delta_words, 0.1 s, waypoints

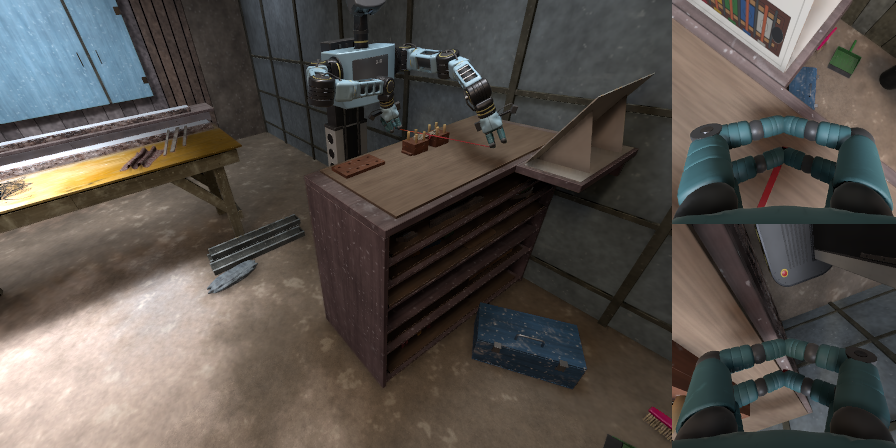R 217 464 1371, 22 94 28, -30 -21 93, 0, tips 19 -3 109, 19 6 109, -19 5 110, -19 -5 110. L 567 458 1080, 46 87 -17, -33 -1 -94, 0, tips 19 4 107, 19 -5 107, -19 -5 108, -19 5 108. Base. Camera 1403, -5 57 82, 100 8 0

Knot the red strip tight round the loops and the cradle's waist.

R right 10 down 6 near 14 tipnear 6 tipright 4t500514487i500479479m500479478r500521478 L left 30 down 10 away 40 tipaway 4 ccw 3 tipleft 14t500489490i500517483m500518483r500483483 B500500500
